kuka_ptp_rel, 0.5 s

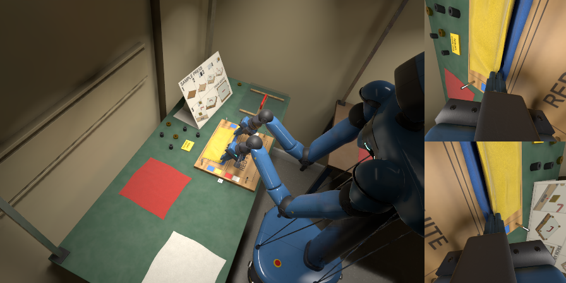R joints -1 12 117 0 -95 -89, 585 -205 30, 55 1 -83, 83 1 55, 3. L joints -31 20 105 -17 -94 -64, 583 -7 30, 56 1 -83, -83 -2 -56, 3. Torso joints 552. Base. Camera 402 779 1069, 20 -62 -75, -91 -41 9

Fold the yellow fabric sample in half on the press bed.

R: PTP_REL {A1 0.02, A2 -0.78, A3 0.60, A4 0.05, A5 0.76, A6 -0.02}
R: GRIP(5.1)
L: PTP_REL {A1 -0.30, A2 -0.77, A3 0.60, A4 -0.32, A5 0.64, A6 0.32}
L: GRIP(0.0)
